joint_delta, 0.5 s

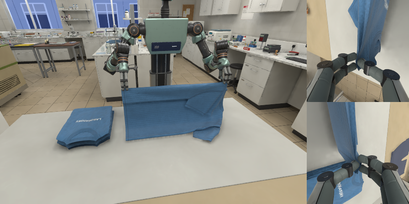R joints 6 38 131 33 -97 24, 491 -321 1063, 53 0 -85, 85 0 53, 0, tips 0 -6 142, 12 8 145, -12 8 145. L joints 8 29 131 27 -102 19, 493 302 1063, 53 0 -85, -85 0 -53, 0, tips 0 8 143, 12 -9 145, -12 -9 145. Torso joints 792. Base. Camera 1309 -268 1412, -87 12 -48, 14 99 -1

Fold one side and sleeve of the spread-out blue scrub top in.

R500501501501499501500t500515491i500487494m500486493 L500501501500499501500t500483491i500514493m500515494 B502500500
